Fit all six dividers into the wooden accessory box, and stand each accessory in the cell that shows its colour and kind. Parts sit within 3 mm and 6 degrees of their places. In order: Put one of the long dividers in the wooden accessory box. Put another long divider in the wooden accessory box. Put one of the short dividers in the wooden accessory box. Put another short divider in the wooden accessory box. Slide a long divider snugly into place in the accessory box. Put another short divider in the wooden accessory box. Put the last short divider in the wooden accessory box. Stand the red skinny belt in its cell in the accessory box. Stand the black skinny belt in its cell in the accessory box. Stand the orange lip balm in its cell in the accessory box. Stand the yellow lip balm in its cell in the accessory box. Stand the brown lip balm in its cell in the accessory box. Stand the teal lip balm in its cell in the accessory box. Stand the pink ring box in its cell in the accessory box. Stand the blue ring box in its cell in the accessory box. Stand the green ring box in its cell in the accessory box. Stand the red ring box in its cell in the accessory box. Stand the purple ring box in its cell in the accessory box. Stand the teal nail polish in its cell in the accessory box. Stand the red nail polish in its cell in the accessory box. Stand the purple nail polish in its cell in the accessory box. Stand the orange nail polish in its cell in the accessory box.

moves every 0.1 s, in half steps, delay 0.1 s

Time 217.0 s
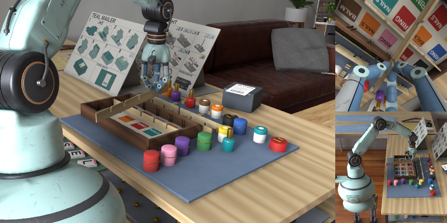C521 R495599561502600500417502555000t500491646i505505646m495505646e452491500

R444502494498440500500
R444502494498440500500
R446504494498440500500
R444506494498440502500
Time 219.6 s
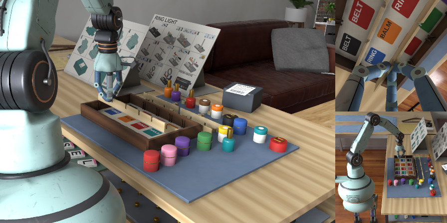C521 R460608557504600497428501431000t500491646i505505646m495505646e435487498

R498504500500502500500
R498506500
R500508500
R500512500
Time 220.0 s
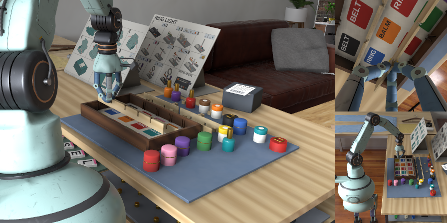C521 R460609557504600497427501432000t500491646i505505646m495505646e435487498

R500516500
R500520500
R500522500
R500522500
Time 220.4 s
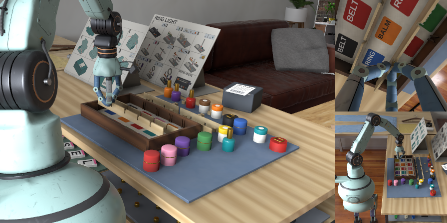C521 R460612557504600497427501432000t500491646i505505646m495505646e435489500

R500520500
R500518500
R500514500
R500510500
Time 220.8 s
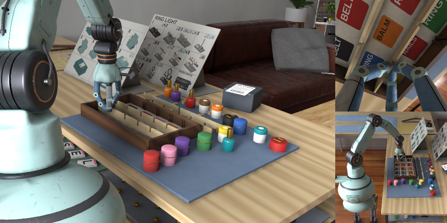C521 R460617557504600497427501432000t500491646i505505646m495505646e436491502

hold
hold
R500502500t500512493i486491490m514491490
R500500500t500501500i499500500m501500500
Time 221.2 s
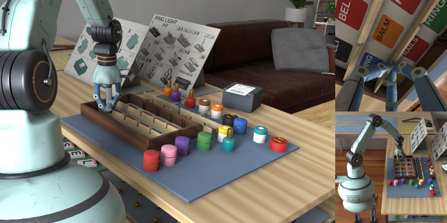C521 R460618557504600497427501432000t500491646i505505646m495505646e436491503

Rt500498500i502501500m498501500
R500500500t500496500i503502500m497502500
R498500498t500493499i506503499m494503499
Rt500493499i506502500m494502500
